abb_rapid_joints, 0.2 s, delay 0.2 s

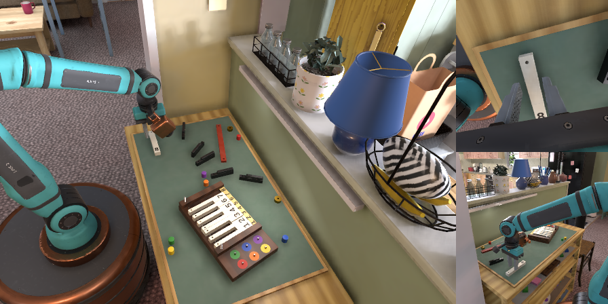R joints -58 -17 132 0 64 109, 268 329 48, 0 0 -100, 78 62 0, 33. Camera 805 -502 863, -19 70 -68, 95 31 5
MoveAbsJ [-57.8,-16.7,132.2,0.0,64.4,109.1], vmax, fine, tool0;
g_MoveTo 32.5;

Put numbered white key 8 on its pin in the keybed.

MoveAbsJ [-57.7,-16.2,133.2,0.0,62.9,109.2], vmax, fine, tool0;
